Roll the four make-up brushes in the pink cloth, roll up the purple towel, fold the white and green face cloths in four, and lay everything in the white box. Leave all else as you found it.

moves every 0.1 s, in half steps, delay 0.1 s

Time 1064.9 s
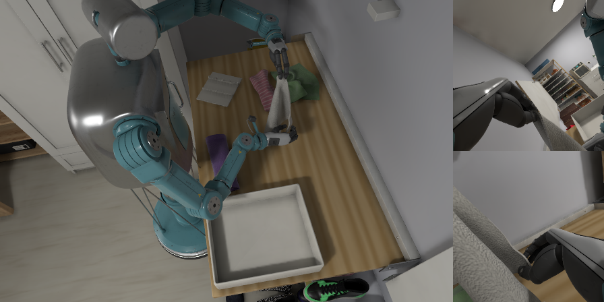C557 R540756437544542579588500452016t515532624i521562625m504563625e462729348 L532697450513564425482576562000t513462625i522452625m504452625e462669530

Rt500502499i500497499m499500500
Rt501509497i500493498m500497499
Rt500501500i500499500m500499500
Rt500506498i500496499m500497499
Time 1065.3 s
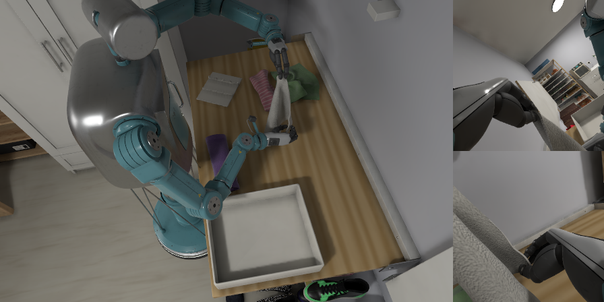C557 R540756437544542579588500452006t516538623i521557624m504561625e462729348 L532697450513564425482576562000t513462625i522452625m504452625e462669530

Rt501510497i499494498m500496499
Rt502516494i499490496m500494498
Rt502515494i499491496m500495498
Rt502515494i500489496m500496498
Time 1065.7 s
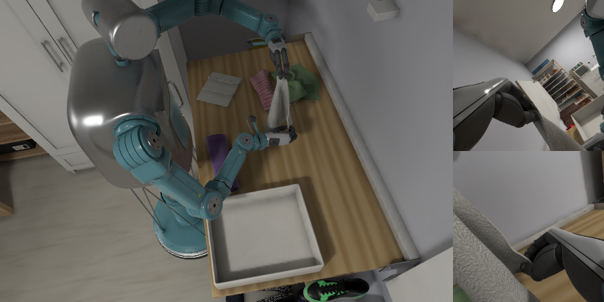C557 R540756437544542579588500452000t516542622i520556624m504555623e462729348 L532697450513564425482576562000t513462625i522452625m504452625e462669530

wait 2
Rt501515494i499488496m500498500
Rm500497500
hold
Rt501516493i498487494m501497499
Rt501517493
hold
Ri500486495m500497499
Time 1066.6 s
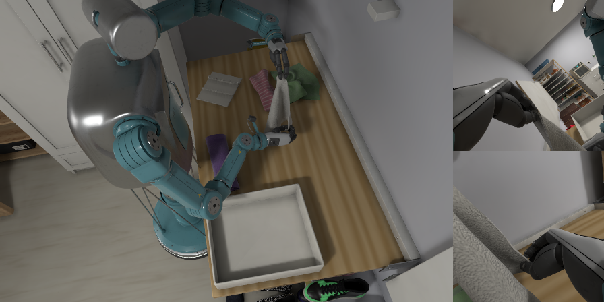C557 R540756437544542579588500452000t516542622i520556624m505553623e462729348 L532697450513564425482576562000t513462625i522452625m504452625e462669530

hold
hold
Rt501518493m500496499
Ri498486494
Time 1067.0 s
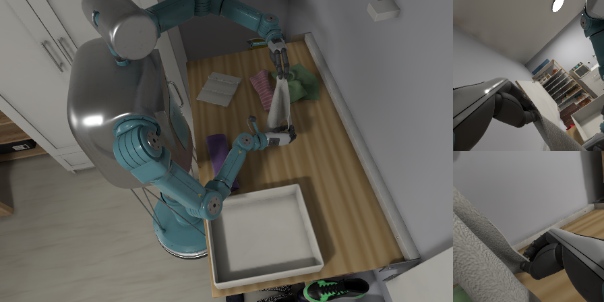C557 R540756437544542579588500452000t516542623i522555625m504553623e462729348 L532697450513564425482576562000t513462625i522452625m504452625e462669530

R499500498t501518492
R502494493494498502500t501518492i498485494m500496498 L499502503501500496500
R505484485489494504500 L498506507503500490500
R508472476482490504500 L500510511503498486500
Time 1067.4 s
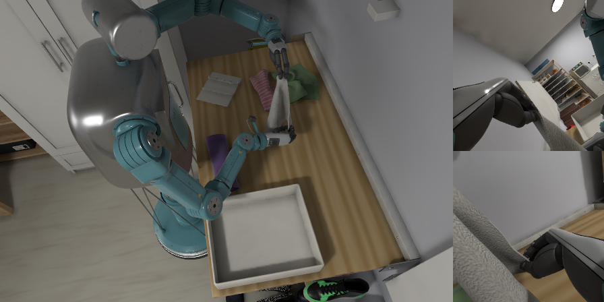C557 R540755436543545579588499453000t516543623i521556625m504552623e464728346 L532697451515564425484576562000t513462625i522452625m504452625e462669530

R508464469476486504500 L500514513504496482500
R509460465472486506500t502519492i498484494 L498516513505494479500
R511460464470486504500e551450452 L498516513506494481500
R511460464469484503500i499484493 L500518511505496483500
